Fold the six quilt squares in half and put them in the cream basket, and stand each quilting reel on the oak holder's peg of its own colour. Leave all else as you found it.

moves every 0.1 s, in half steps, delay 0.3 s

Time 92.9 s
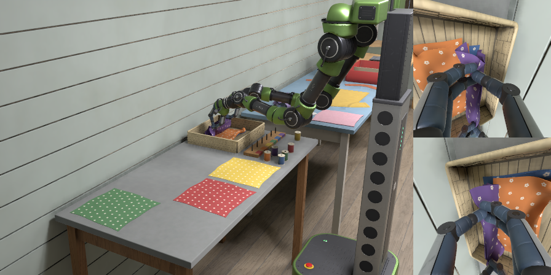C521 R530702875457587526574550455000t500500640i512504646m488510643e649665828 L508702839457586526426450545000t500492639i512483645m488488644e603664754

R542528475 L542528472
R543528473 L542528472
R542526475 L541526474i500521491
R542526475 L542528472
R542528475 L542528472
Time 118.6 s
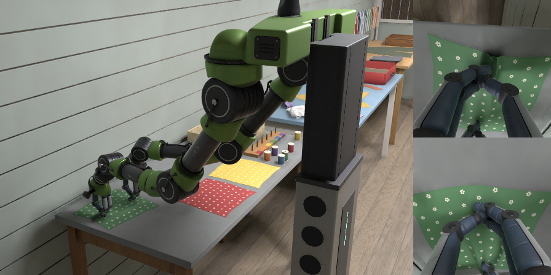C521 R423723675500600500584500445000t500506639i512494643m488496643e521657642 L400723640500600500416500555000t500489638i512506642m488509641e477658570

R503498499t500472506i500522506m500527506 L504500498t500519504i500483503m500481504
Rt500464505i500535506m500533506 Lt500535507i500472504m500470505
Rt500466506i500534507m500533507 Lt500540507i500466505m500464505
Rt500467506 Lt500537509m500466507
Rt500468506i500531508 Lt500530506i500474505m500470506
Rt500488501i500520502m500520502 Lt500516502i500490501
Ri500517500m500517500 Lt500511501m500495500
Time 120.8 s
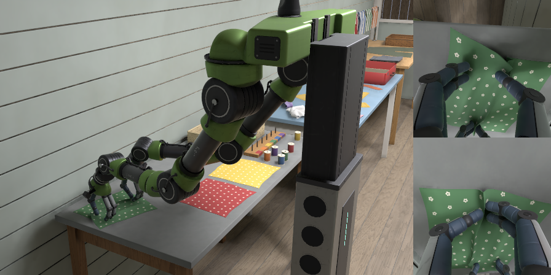C521 R423723675500600500584500445017t500485641i512519644m488519644e521657642 L400723640500600500416500555046t500532646i512470647m488470647e477658570

R503472499 L501470498t500497499
R501478498 L501478498t500496499
R501486498 L501484498
hold
hold
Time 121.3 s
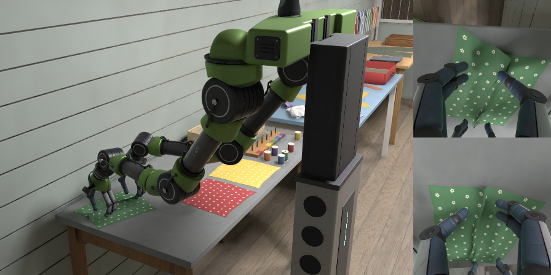C521 R423718675500600500584500445045t500468646i512531647m488531647e522658642 L400718640500600500416500555049t500534646i512469647m488469647e477658570

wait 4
L503496499
hold
hold
L503498499
hold
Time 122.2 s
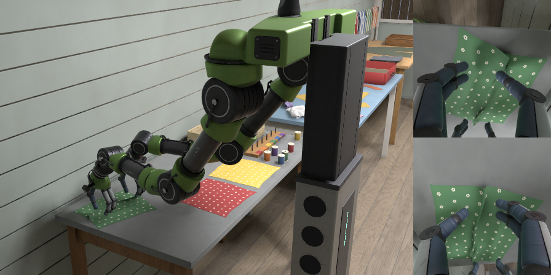C521 R423717675500600500584500445045t500468646i512531647m488531647e522658642 L400716640500600500416500555047t500532645i512469647m488469647e477658570

hold
L495498504t500506500i500494500m500493500
L487498509
L479500515
L472502518
L472502518
L475502517
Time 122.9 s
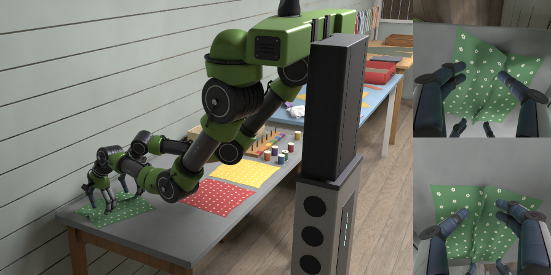C521 R423717675500600500584500445045t500468646i512531647m488531647e522658642 L399716641500600500416500555056t500537645i512464647m488464647e477658571

L481502511
L485506509
L490514505
L492520505
L496524502
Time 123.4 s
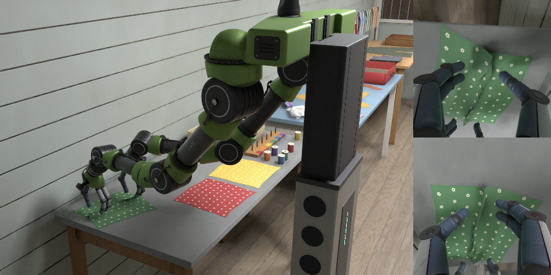C521 R423717675500600500584500445045t500468646i512531647m488531647e522658642 L393717644500600500416500555058t500538645i512463647m488463647e471652575

L499524502
L500520500
L500512500
L503506499
hold
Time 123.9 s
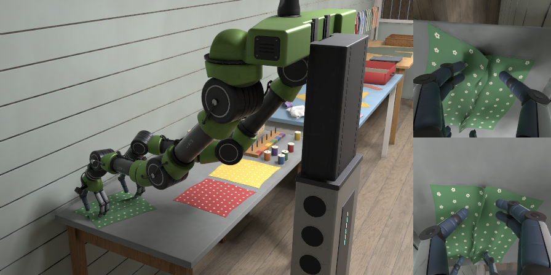C521 R423717675500600500584500445045t500468646i512531647m488531647e522658642 L392722645500600500416500555058t500538645i512463647m488463647e469650577

hold
L505500496t500505500i500495500m500496500
L508500495t500513500i500485500m500486500
L509500494t500520500i500473499m500474499
L510500492t500523500i500465497m500466497
R503496499 L510502492i500468495m500470496
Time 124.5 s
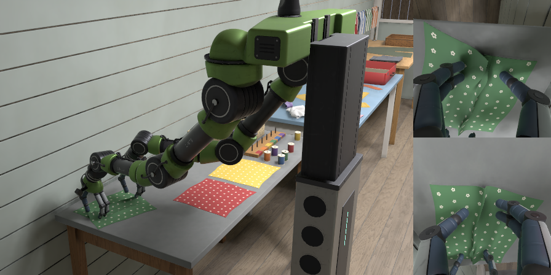C521 R423717675500600500584500445045t500468646i512531647m488531647e522658642 L392723645500600500416500555062t500541645i512462646m488461646e468649577

L509500494i500478495m500490499
L509500494t500505500i500501501m500504502
L508498495500498500500t500499500i500508503m500506502
L508498495t500492501i500514505m500508503
L508498495t500484502i500515504m500511503
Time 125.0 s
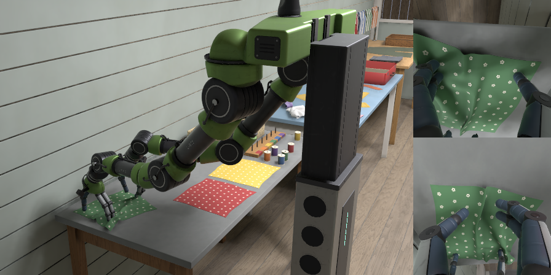C521 R423716675500600500584500445045t500468646i512531647m488531647e522658642 L393723644500600500416500555124t500565646i512422643m488427645e470651576

L510498495t500480502i500517504m500515503
L512500493500498500500t500488501i500512502m500511502
L512502493t500495499i500506500m500506500
L509502494t500501499
L508502495i500502499m500502499
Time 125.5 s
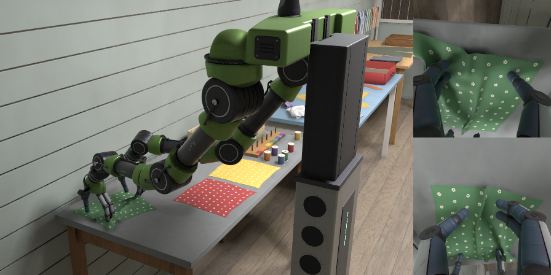C521 R423717675500600500584500445045t500468646i512531647m488531647e522658642 L394723644500600500416500554098t500553647i512438648m488438648e471652575

L508502495t500501499i500502499
L510502495t500501499i500501499
L510502495499498502500m500500499
L512502493i500501500m500500499
L510502495t500512500i500494499m500492499
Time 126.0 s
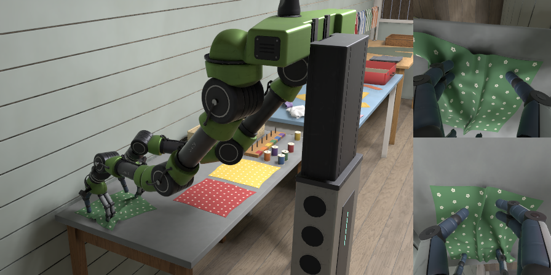C521 R423717675500600500584500445045t500468646i512531647m488531647e522658642 L396723643500600500415500553088t500550646i512445647m488445648e473654574

L508500495502498501500t500515500i500489499m500486499
L507500497t500513500i500486499m500485499
Lt500508500i500488499m500488499
L501500498500500500500i500493499m500497500
Lt500503499i500496499m500503500
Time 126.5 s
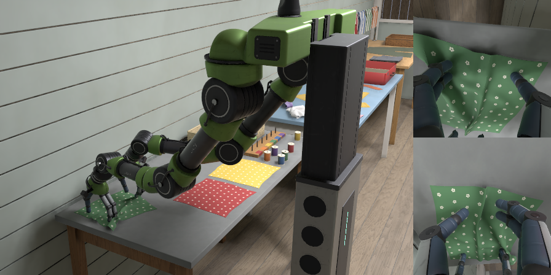C521 R423717675500600500584500445045t500468646i512531647m488531647e522658642 L397723642500600500415500553105t500561646i512440647m488438647e474655573

L501498498i500501500
Li500504500
Li500504501
Lt500499500m500501500
hold
R501492498 L503490499i500501500
R502484497500498500500 L503476499t500499500
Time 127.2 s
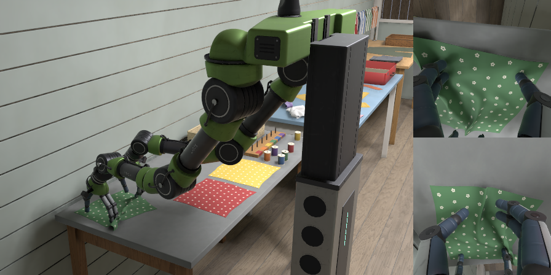C521 R423717675500600500584500445045t500468646i512531647m488531647e522658642 L397723642500600500415500552116t500567645i512434646m488435646e475656573

R503470495500496500500 L503458499
R507460493 L504440498
R509452489500496500500 L508432495
R513450487 L513428491
R519450486 L520432487
R521450485 L529434481
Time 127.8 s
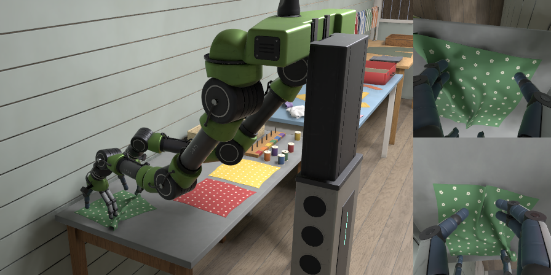C521 R423713675500600500585500447045t500468646i512531647m488531647e522658641 L397718642500600500415500552113t500566645i512435647m488436646e475656572

R524456485 L536440478
R524462485 L537450476
R522472488 L532462480
R515480491 L524476485
R509488494 L515484491
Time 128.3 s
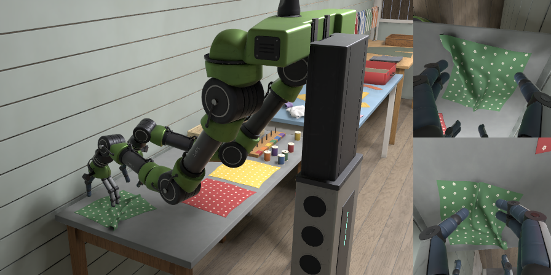C521 R426704672500600500585500448045t500468646i512531647m488531647e525660640 L401705639500600500415500552113t500566645i512435647m488436646e479659569

hold
R504498498
hold
hold
hold
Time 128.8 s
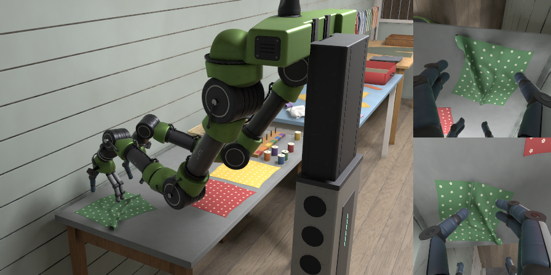C521 R430699670500600500585500448045t500468646i512531647m488531647e527661639 L406699636500600500415500552113t500566645i512435647m488436646e481661567

R500500500 L500502500t500494500i500505500m500506500
R496504502500504500500 L496506502t500487500i500512500m500513500
R493510503 L495510504500502500500t500487500i500512500m500513500
R493514503500506500500 L494512506t500487500i500512500m500513500
R495516504500506500500 L495516504t500487500i500512500m500513500
R495518504500506500500 L495518504t500487500i500512500m500513500
R493518503501506503500 L495518504502502501500t500487500i500512500m500513500
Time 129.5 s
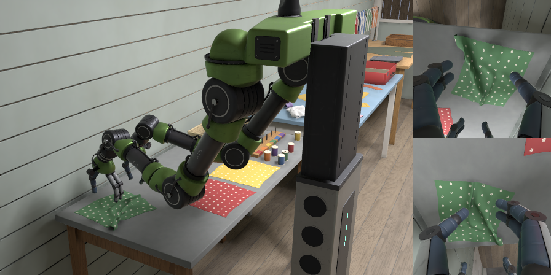C521 R429700670500600500584500446045t500468646i512531647m488531647e526661639 L406700637500600500415500553093t500555645i512445647m488446646e481661568

R493520503502506501500 L494518506t500488500i500512500m500512500
R494518501502506501500 L494520506t500495500i500511500m500505500
R495518504500506500500 L494520506500502500500t500495500i500505500m500505500
R495520504500506500500 L495520504t500499500i500501500m500501500
R495522504500506500500 L495520504t500493499i500504499m500506499
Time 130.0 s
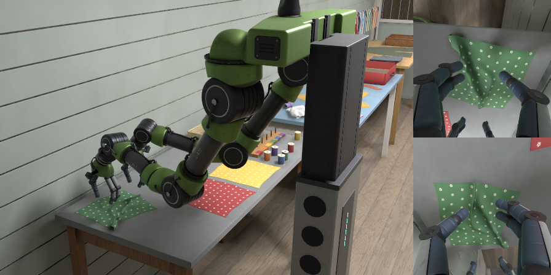C521 R428704671500600500582500443045t500468646i512531647m488531647e525660640 L404704638500600500416500554056t500536645i512462647m488464646e480661568

R496522502500506500500 L497522505t500499500i500502500m500502500
R494522501499506502500 L496522507500502500500t500493499i500506499m500505499
R493522503499506502500 L495522504t500502501i500500501m500499501
R493522503500506500500 L495522504
R493522503502506501500 L495522504
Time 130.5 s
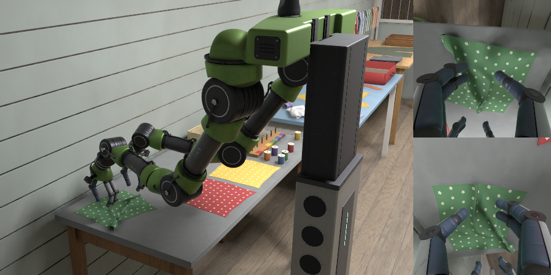C521 R426709672500600500579500439045t500468646i512531647m488531647e524659640 L403708639500600500416500554043t500530645i512469646m488470646e479660569

R495522504502506501500 L494522506502502501500
R496522502500506500500 L494522506
R495522504500506500500 L495522504
R495522504500506500500 L495522504
R493522503500506500500 L495522504500502500500
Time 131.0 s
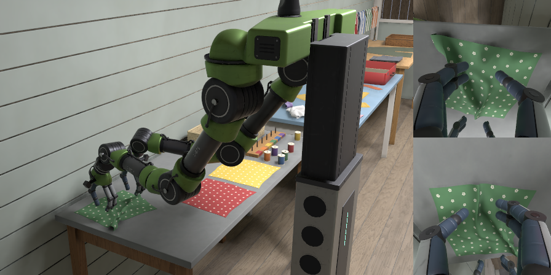C521 R424714673500600500577500436045t500468646i512531647m488531647e522658640 L401713640500600500417500555045t500531646i512469647m488470647e478659570

R493522503500506500500 L494522506
R494522501500506500500 L497522505
R497522501 L498522503
R500520500 L499518502
R502516501 L500516500
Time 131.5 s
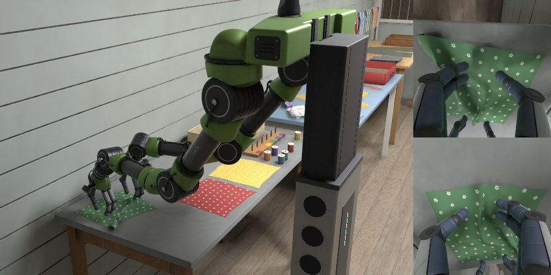C521 R423718674500600500574500433045t500468646i512531647m488531647e520657641 L400718641500600500417500556045t500532646i512469647m488470647e477657571

R502512501 L501512498
R503508499 L503508499
L503504499
Ri500499500
hold
